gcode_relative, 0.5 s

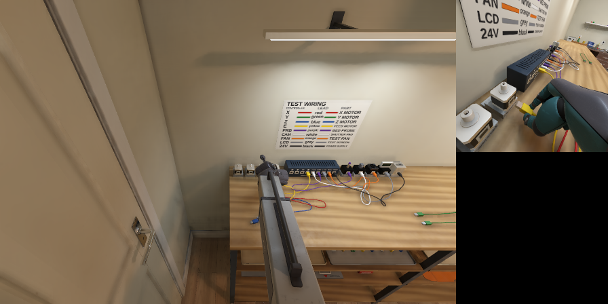R 681 -332 892, 43 -8 -90, -18 -98 0, 0, tips 17 39 121, 16 62 122, 7 33 71, -8 29 64, -17 31 57. Base. Camera 35 145 1704, 74 -23 -64, -30 -95 0

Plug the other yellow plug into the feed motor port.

G91 G1 X-7.9 Y-3.7 Z-6.4 A-0.1 B-0.3 C5.3 S0.0
